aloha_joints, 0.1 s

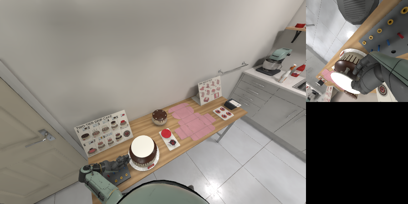R joints -73 14 68 -53 -105 -73, 388 278 944, 78 -63 8, 4 -8 -100, 20, tips 20 37 148, 30 76 150, 9 76 150, -13 48 79. Torso joints 804. Base. Head 13 42. Camera 112 19 1791, 72 17 -67, 22 -97 0
[-1.273, 0.246, 1.179, -0.932, -1.829, -1.266, 0.17, 0.020, 0.037, 0.148, 0.030, 0.076, 0.150, 0.009, 0.076, 0.150, -0.013, 0.048, 0.079, 0.804, 0.000, 0.000, 0.000, 0.224, 0.734]

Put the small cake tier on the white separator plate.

[-1.264, 0.246, 1.190, -0.933, -1.817, -1.279, 0.17, 0.020, 0.037, 0.148, 0.030, 0.076, 0.150, 0.008, 0.076, 0.150, -0.014, 0.048, 0.079, 0.804, 0.000, 0.000, 0.000, 0.223, 0.734]
